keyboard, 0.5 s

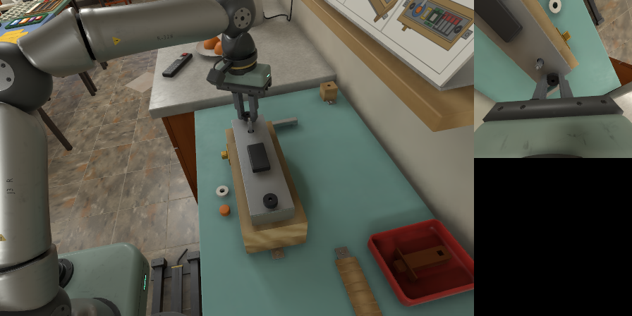R -27 390 519, 0 100 0, -90 0 44, 22. Camera 524, -10 71 70, 99 13 0

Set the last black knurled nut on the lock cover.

> e2 z10
